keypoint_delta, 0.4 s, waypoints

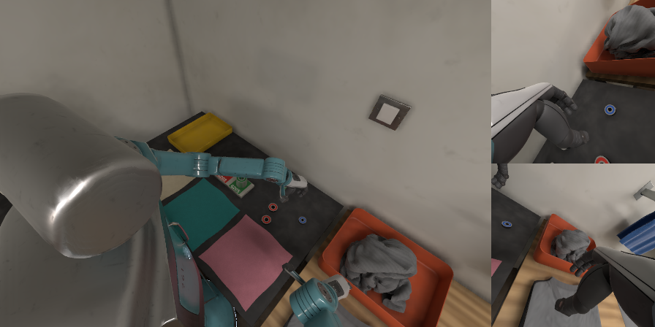R 231 726 137, 0 100 0, 93 0 36, 60, tips 15 9 124, 21 84 125, 4 84 125. L 197 770 486, -1 100 0, -93 -1 -38, 45, tips 15 -17 124, 21 -77 125, 4 -77 126. Base. Camera 903, 1 76 65, 100 -1 0

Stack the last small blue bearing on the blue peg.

R500500500496500498504500501t500500500i500500500m500500500 L549531461496501503507500497t500500500i500500500m500500499 B500500500
